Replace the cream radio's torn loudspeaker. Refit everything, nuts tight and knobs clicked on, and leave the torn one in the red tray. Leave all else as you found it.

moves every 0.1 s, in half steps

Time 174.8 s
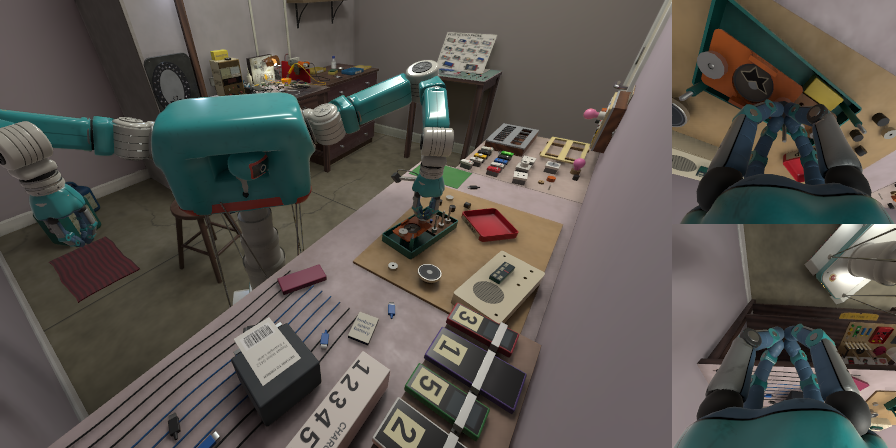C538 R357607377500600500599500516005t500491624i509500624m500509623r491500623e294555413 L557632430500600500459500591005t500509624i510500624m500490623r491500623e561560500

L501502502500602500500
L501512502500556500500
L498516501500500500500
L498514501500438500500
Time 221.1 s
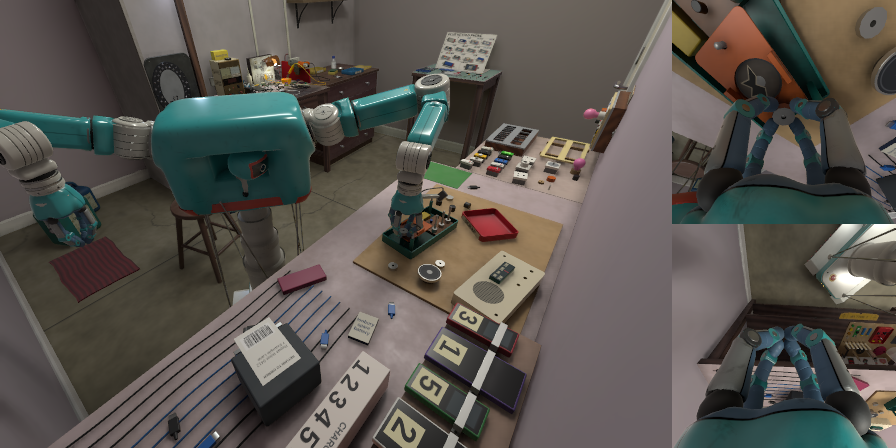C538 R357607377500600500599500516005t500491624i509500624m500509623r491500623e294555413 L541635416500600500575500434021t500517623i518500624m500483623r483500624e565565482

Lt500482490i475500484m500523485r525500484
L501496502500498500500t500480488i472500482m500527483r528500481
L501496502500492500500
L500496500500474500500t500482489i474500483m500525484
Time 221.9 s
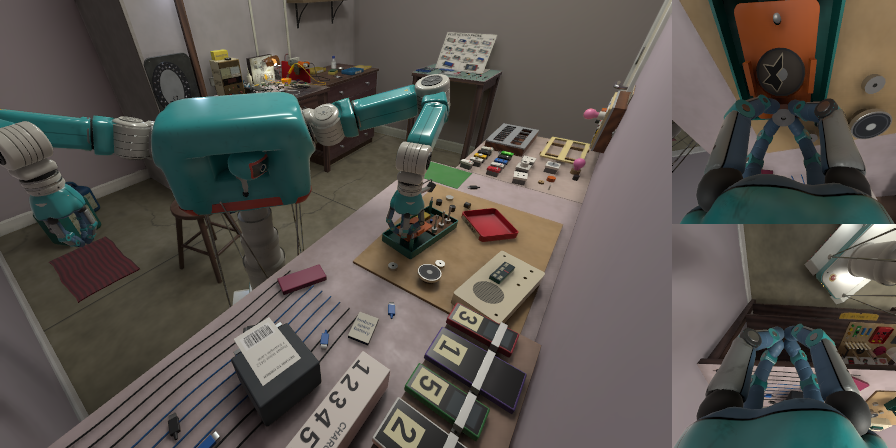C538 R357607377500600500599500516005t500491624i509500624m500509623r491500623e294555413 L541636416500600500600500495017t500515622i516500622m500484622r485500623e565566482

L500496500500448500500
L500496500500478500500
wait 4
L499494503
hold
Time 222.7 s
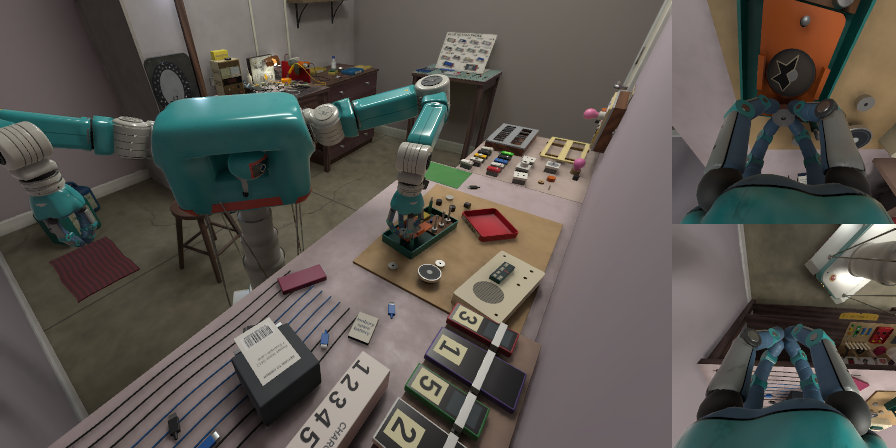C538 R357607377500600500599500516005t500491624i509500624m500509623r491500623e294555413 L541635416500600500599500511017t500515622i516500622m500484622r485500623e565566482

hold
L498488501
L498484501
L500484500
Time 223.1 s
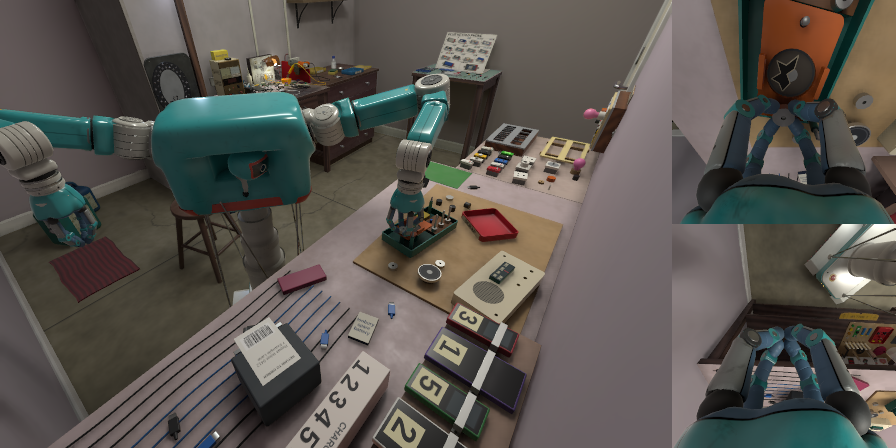C538 R357607377500600500599500516005t500491624i509500624m500509623r491500623e294555413 L541634416500600500599500511017t500515622i516500622m500484622r485500623e565565483

hold
L500490500
hold
hold
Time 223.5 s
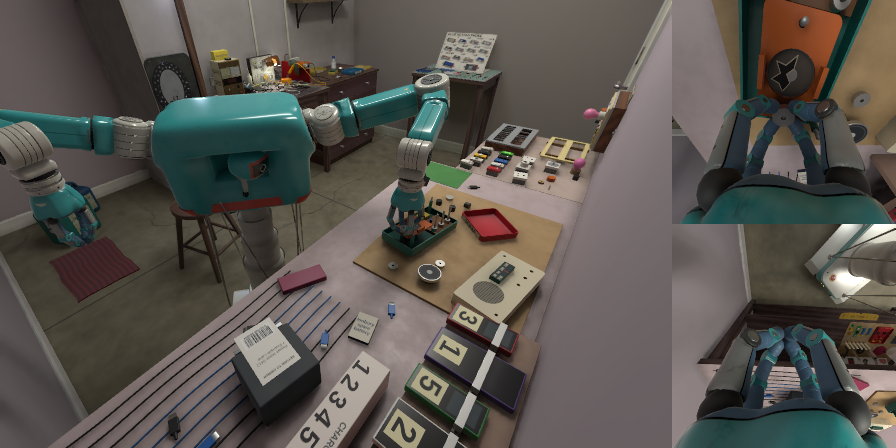C538 R357607377500600500599500516005t500491624i509500624m500509623r491500623e294555413 L541633416500600500599500511017t500515622i516500622m500484622r485500622e565565483

L499496503
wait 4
Li474501483r526501483
L499496503
hold
hold
hold
L501504502i474501483r526501482
L501512502i474501483r526501482
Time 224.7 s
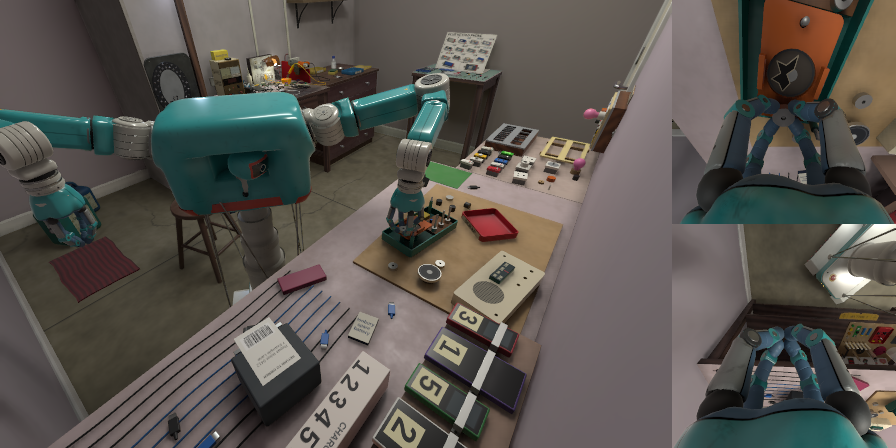C538 R357607377500600500599500516005t500491624i509500624m500509623r491500623e294555413 L541634416500600500599500511017t500515622i516500622m500484622r485500622e565565483

Li474501483r526501483
L498500501i474501483r526501483
Li474501483r526501483
Li474501483r526501483
L499498503t500486492i480501488m500519489r521501488
Lt500495498i493500497m500507497r507500497
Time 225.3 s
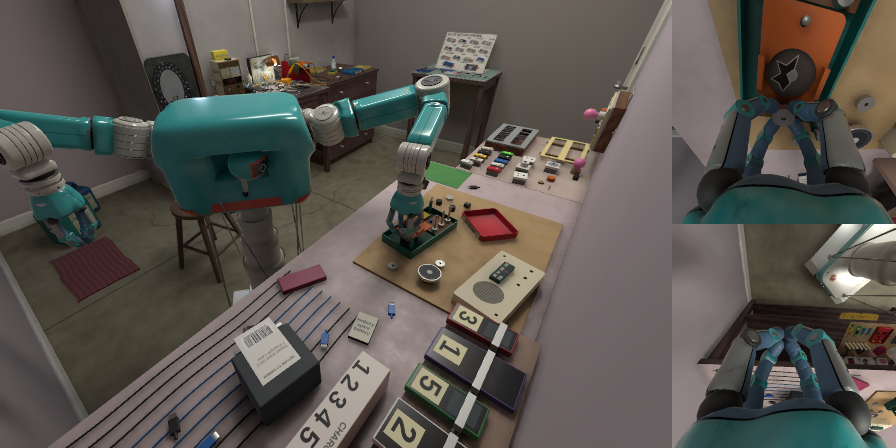C538 R357607377500600500599500516005t500491624i509500624m500509623r491500623e294555413 L541636416500600500599500511017t500515622i516500622m500484622r485500622e565566483

L499498503501502502500t500501500i501500500m500499500r499500500
L501496502501506502500t500502500i502500500m500498500r498500500
L501496502500516500500t500503500i503500500m500497500r498500500
L499490503499550498500t500504500i504500500m500497500r497500500
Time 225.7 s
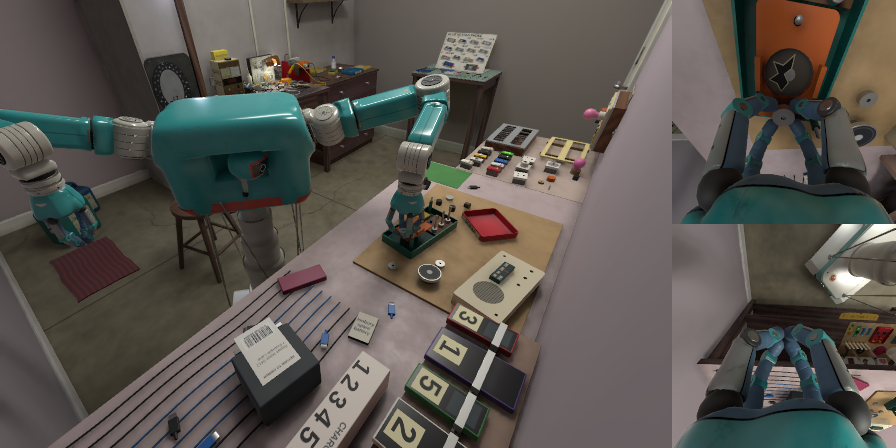C538 R357607377500600500599500516005t500491624i509500624m500509623r491500623e294555413 L541635416500600500600500501024t500518623i519500623m500481623r481500623e565566483

L498484501497586499500m500497500
L500480500498602501500m500499500
L500480500500598500500t500501500m500499500r498500500
L501486502500562500500t500501500i501500500m500499500r498500500
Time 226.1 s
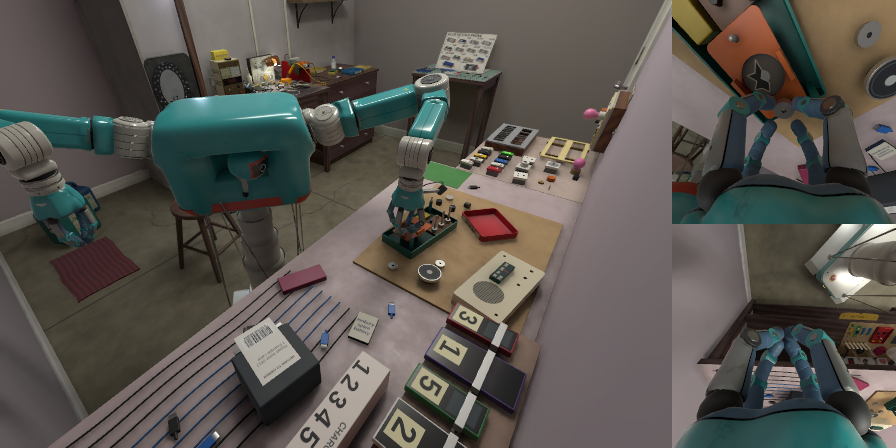C538 R357607377500600500599500516005t500491624i509500624m500509623r491500623e294555413 L541632416500600500577500437029t500521623i522500623m500479623r479500623e565565483

L499494503500524500500t500502500i501500500m500498500r498500500
Li501500500r498500500
L500498500i501500500
L500496500500506500500t500496500i496500500m500503500r505500500
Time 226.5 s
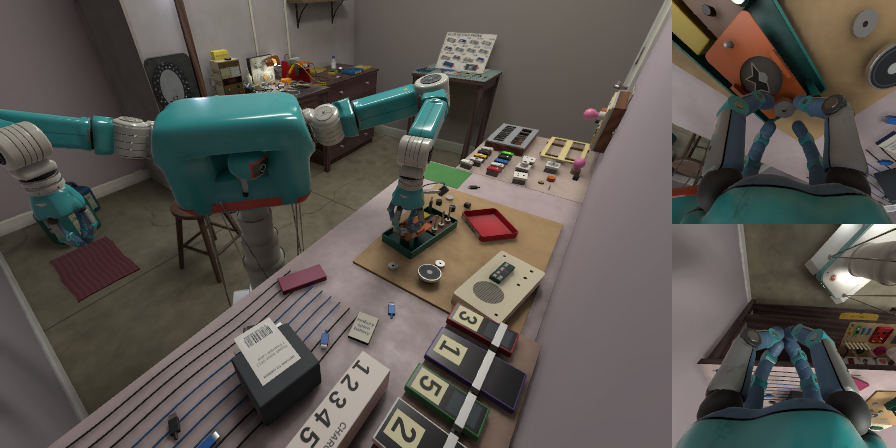C538 R357607377500600500599500516005t500491624i509500624m500509623r491500623e294555413 L541632416500600500574501433032t500523623i523500623m500477623r477500623e565565483

L500496500499546498500t500489500i489500500m500511500r512500500
L500498500497588499500t500489500i488500500r512500500
L499498503498608501500t500492500i492500500m500511500r506500499
L499498503500612500500t500495500i494500500m500505500r505500499e498494501
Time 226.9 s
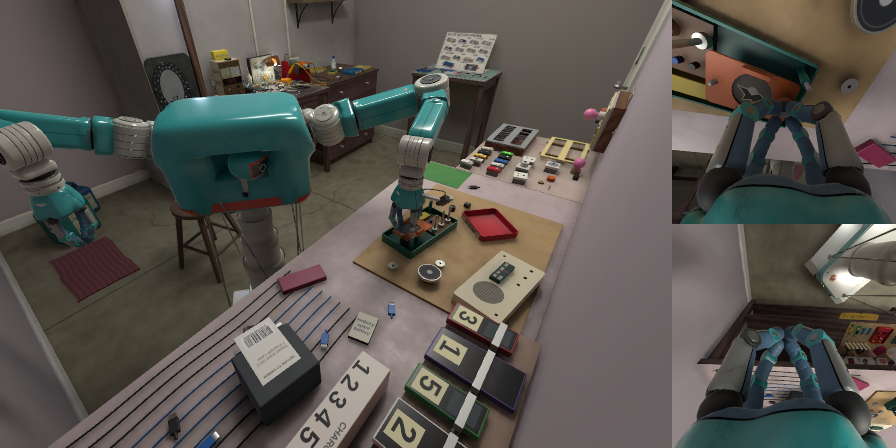C538 R357607377500600500599500516005t500491624i509500624m500509623r491500623e294555413 L541632416499600500520500402010t500511623i512500623m500488623r488500623e565565484

L501498502499612498500t500498499i495500498m500504498r506500498
L500496500497612499500t500488493i482500489m500517489r519500489
L501498502499612498500t500497499i494500498m500505498r504500498
L499498503499614498500t500496499i494500498m500506498r504500498
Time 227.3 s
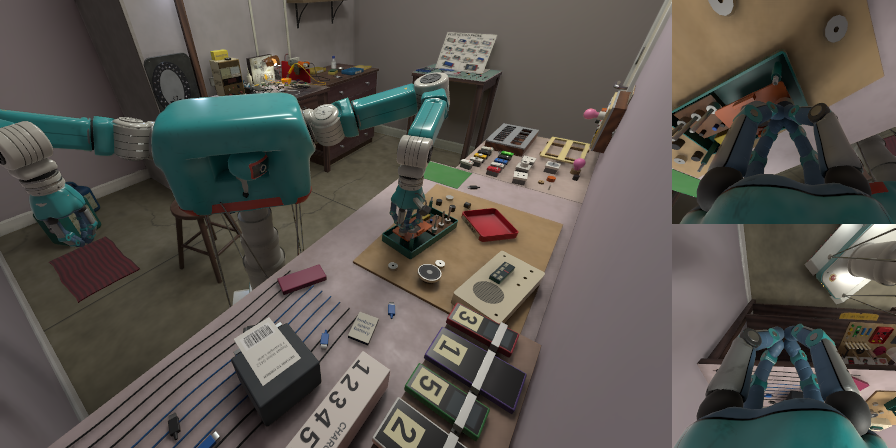C538 R357607377500600500599500516005t500491624i509500624m500509623r491500623e294555413 L542632416500600500440500420002t500508622i507500622m500492621r493500621e564565484

L498498501500614500500t500499500i498500500m500502500r499500500
L500498500500612500500t500501501i502500501m500499502r498500502
L500498500500612500500
L500498500498614501500
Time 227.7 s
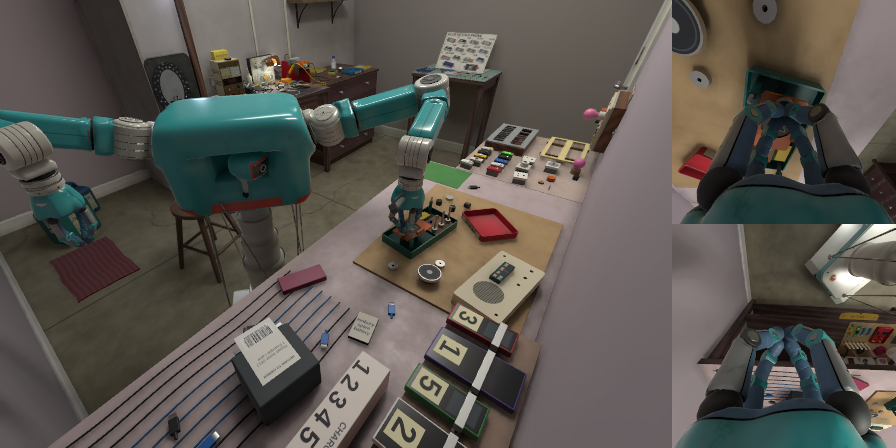C538 R357607377500600500599500516005t500491624i509500624m500509623r491500623e294555413 L541632416500600500400500491005t500509623i509500623m500491624r491500623e565565483

L501498502498614501500
L501498502497612499500
L499498503499612498500
L498496501499614498500
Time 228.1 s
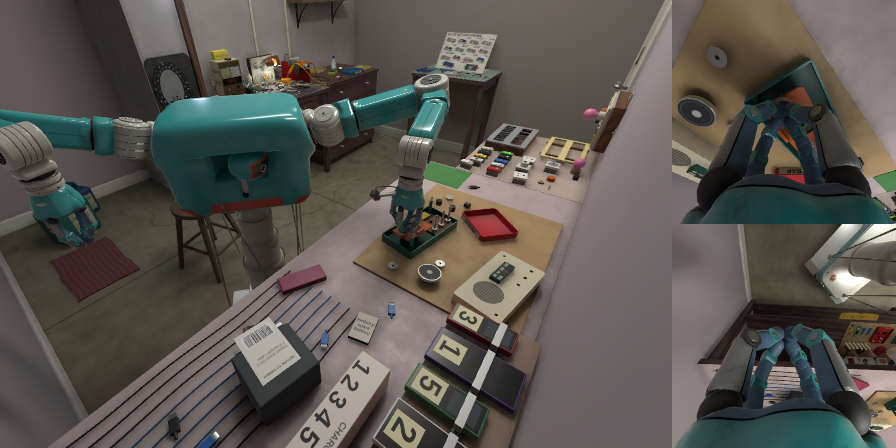C538 R357607377500600500599500516005t500491624i509500624m500509623r491500623e294555413 L541632416500600500426500568005t500510623i509500623m500491624r491500623e565565484

L500496500499614498500e499494498
L500498500500612500500
L498498501500612500500
L499502503500606500500
